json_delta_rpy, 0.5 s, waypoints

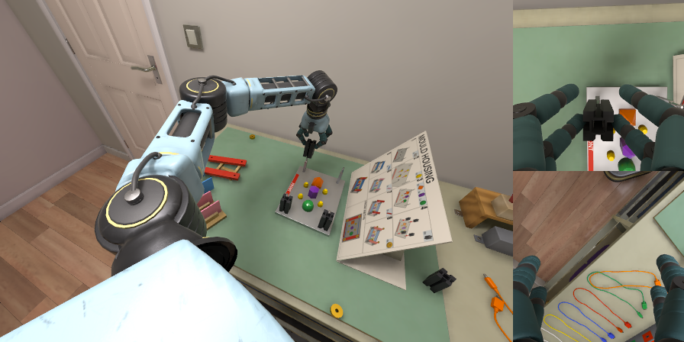R 431 -339 274, 0 0 -100, 24 97 0, 112, tips 19 -66 131, 19 66 131, -19 66 131, -19 -66 131. L 595 442 175, 27 14 -95, 46 -89 0, 39, tips 19 28 131, 19 -27 131, -19 -21 133, -19 21 133. Base. Head 56 45. Camera 99 68 608, 40 58 -71, 83 -56 0

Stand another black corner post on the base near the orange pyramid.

{"right": {"position": {"x": -0.1, "y": 0.0, "z": 0.1}, "index": {"index_x": 0.0, "index_y": -0.1, "index_z": 0.0}, "middle": {"middle_x": 0.0, "middle_y": -0.1, "middle_z": 0.0}, "ring": {"ring_x": 0.0, "ring_y": 0.1, "ring_z": 0.0}}, "left": {"position": {"x": 1.2, "y": 1.1, "z": -9.1}, "rotation": {"roll": 0.6, "pitch": 0.3, "yaw": 0.9}, "thumb": {"thumb_x": 0.0, "thumb_y": 0.2, "thumb_z": 0.0}, "index": {"index_x": 0.0, "index_y": -0.3, "index_z": 0.1}, "middle": {"middle_x": 0.0, "middle_y": 9.4, "middle_z": -2.4}, "ring": {"ring_x": 0.0, "ring_y": -10.5, "ring_z": -2.7}}}
